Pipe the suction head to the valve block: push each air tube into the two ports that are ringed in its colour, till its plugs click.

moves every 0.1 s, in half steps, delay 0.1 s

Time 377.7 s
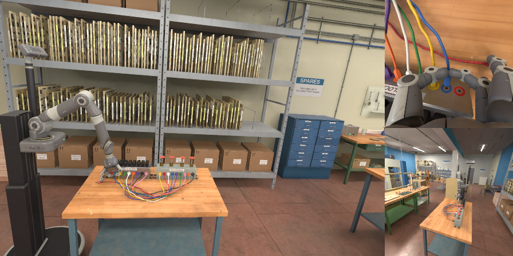C513 R358711657517598507403518484000t500487659i530595676m500509662r470595676e317551630

R500500506
R500500508
R500500508
R498500508
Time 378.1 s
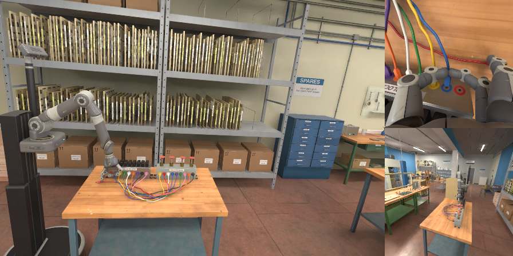C513 R359711658517598507403518484000t500487659i530595676m500509662r470595676e317552631

R498498508
hold
hold
hold
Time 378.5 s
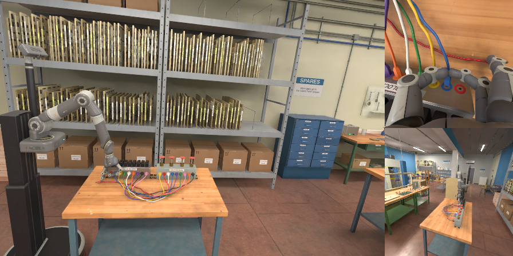C513 R358711659517598507403518484000t500487659i530595676m500509662r470595676e317551632

R500504510506498500500
R500506518510496500500
R499504522
R497502524504498500500
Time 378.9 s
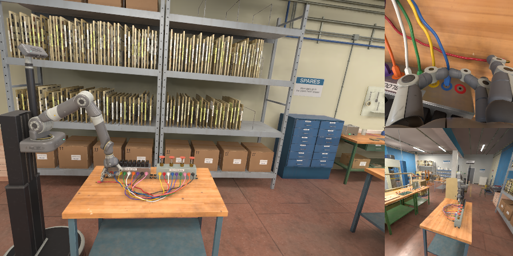C513 R358712660516598511403518484000t500487659i530595676m500509662r470595676e318553629

R495500530
R495498534502500500500
R497496538
R495498538
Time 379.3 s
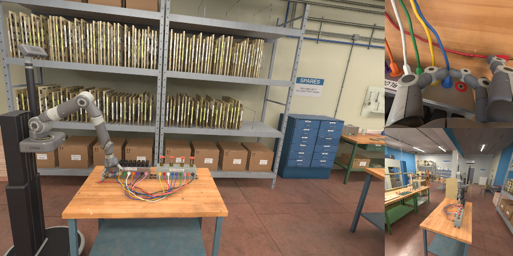C513 R358712662516598512403518484000t500487659i530595676m500509662r470595676e318553630

R493498540
hold
R495496528
R496496514
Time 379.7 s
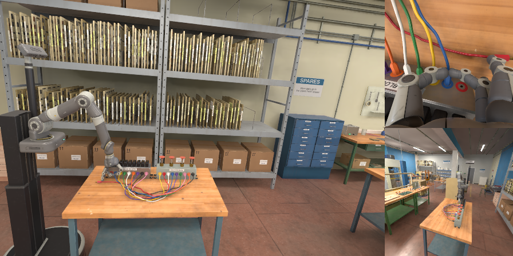C513 R358712663516598511403518484000t500487659i530595676m500509662r470595676e318553632

R498498506
R498498500
R500498496
R500498498
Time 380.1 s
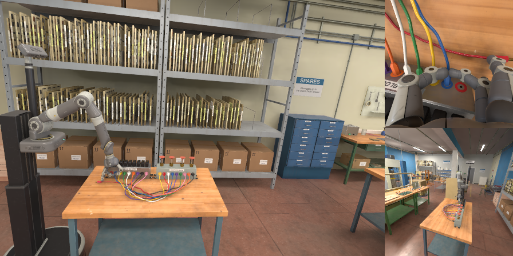C513 R358712662516598512403518483000t500487659i530595676m500509662r470595676e318553629

R500498498
R500498498
R500500498
Rt500513492i500498501m500479486r500499501
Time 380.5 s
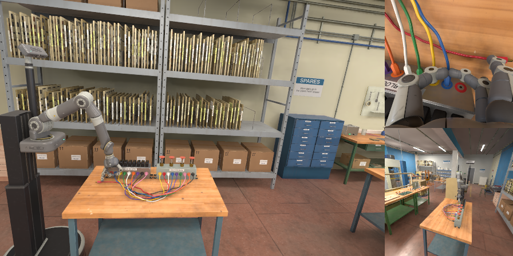C513 R358712661516598513403518483000t500488659i530595676m500509662r470595676e318553627

Rt500511493m500482488r500498501
R498498500t500507495i500506497m500488492r500506497
R498498504t500498497i500517491m500500496r500519490
R498498506t500493499i500528483m500508498r500523486
R498496504t500492499i500522485m500510499r500520486
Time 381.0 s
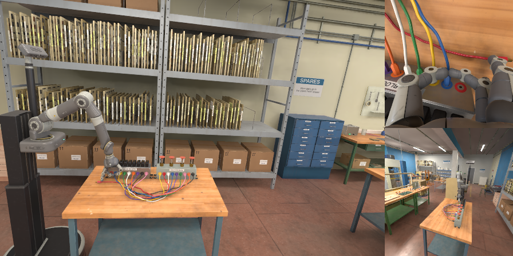C513 R358712661516598512403518483000t500487659i530600674m500509661r470601673e318553628

R498480490i500513489r500514489
R499464476r500509493
R495456468500494500500t500499500i500503497m500501500
R491458470500488502500i500506494
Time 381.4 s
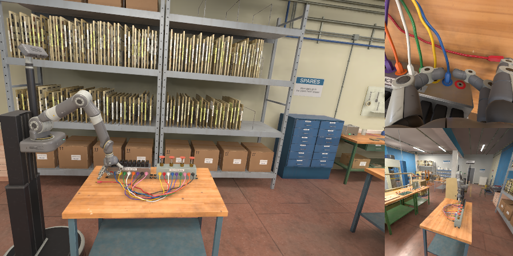C513 R358708659516598512403518483015t500479657i530618662m500518660r470623658e316550623

R488474482500480504500
R484492492498472504500i500507494
R482498496498466504500
R482496498498464504500i500503497
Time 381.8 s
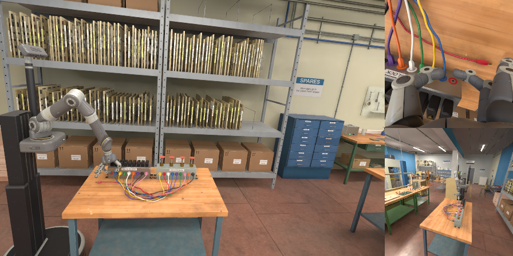C513 R355702655512598513406516469016t500479657i530620662m500519660r470625657e311549609

R482496496498464504500i500503497
R482498496498464506500i500503497
R484498498498464504500
R482498498498464504500
